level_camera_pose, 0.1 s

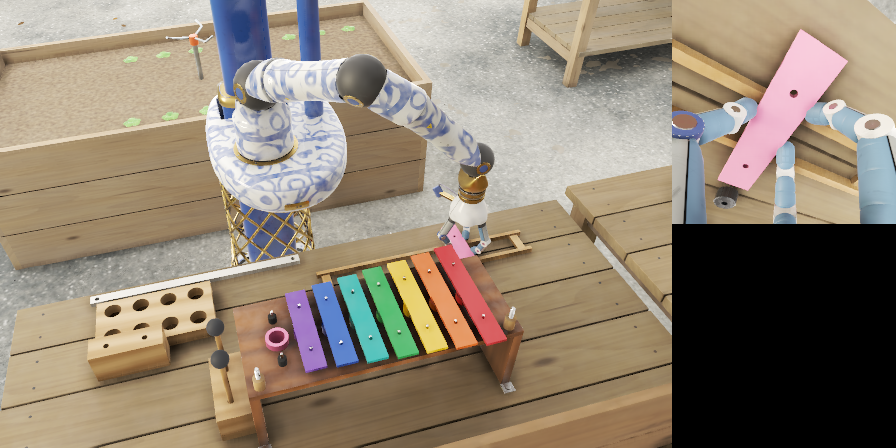R 280 1017 1043, 0 100 0, 97 0 26, 44, tips 0 -34 146, 23 15 145, -23 15 145. Base. Camera 1040, -2 67 74, 100 3 0
R570754511500600500597500526044t500500500i500500500m500500500 B500500500

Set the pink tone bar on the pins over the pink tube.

R570754511500600500597500526026t500511497i491493497m508494497
